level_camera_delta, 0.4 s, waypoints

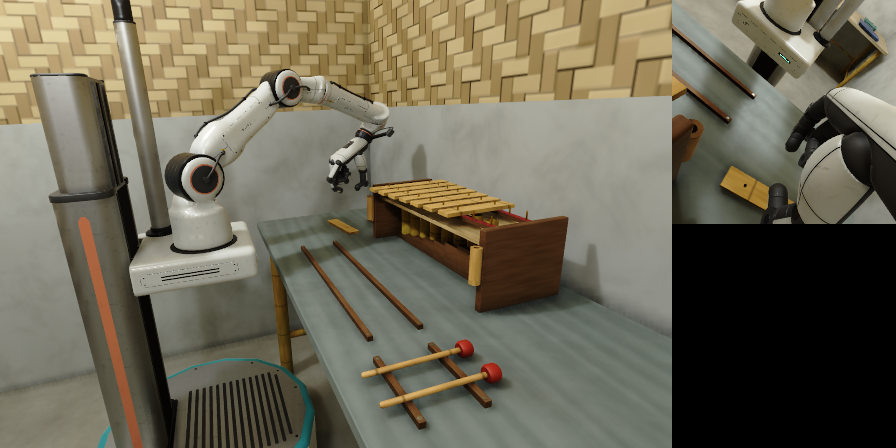R 33 289 1348, 0 100 -2, -90 0 -44, 29, tips 23 31 155, 24 101 157, 9 62 105, -14 57 94, -30 55 85. Base. Camera 434, -1 29 96, 100 4 0

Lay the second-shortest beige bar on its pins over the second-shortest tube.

R471615542502500500499t500501500i500500500m500500500r500499500l501500500 B500500500
